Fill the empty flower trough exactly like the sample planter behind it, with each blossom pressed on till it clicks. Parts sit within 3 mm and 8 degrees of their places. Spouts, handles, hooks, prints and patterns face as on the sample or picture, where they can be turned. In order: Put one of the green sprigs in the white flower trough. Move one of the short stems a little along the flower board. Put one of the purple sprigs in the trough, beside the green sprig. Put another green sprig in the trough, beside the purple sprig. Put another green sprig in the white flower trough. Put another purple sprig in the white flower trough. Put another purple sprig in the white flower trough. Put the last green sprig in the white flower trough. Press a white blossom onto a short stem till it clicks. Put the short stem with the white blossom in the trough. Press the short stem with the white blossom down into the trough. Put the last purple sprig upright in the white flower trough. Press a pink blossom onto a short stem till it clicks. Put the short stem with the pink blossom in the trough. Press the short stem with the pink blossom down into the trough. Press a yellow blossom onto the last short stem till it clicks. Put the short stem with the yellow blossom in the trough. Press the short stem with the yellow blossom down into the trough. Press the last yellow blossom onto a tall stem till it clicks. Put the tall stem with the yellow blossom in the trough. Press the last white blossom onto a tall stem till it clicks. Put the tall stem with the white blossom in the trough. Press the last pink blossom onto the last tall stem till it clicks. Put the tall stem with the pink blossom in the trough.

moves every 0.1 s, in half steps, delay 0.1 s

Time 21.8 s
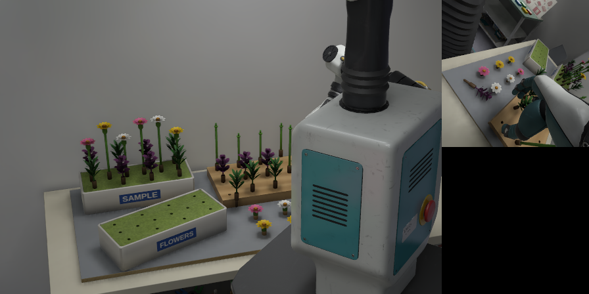C527 R561713660501600500420500440062t515508624i524585626m506585625r490540566l479539559e597656601

hold
R495482494500502500500
R487468492500506500500
R468466486500510500500
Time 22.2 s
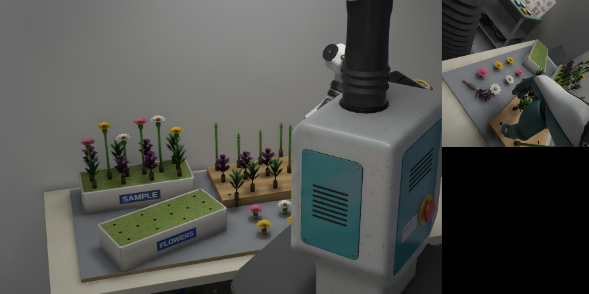C527 R560711660501600499419500441062t515508624i524585626m506585625r490540566l479539559e597656601

R446476480501514502500
R424484474501518502500
R407488471500524500500
R398490468500528500500
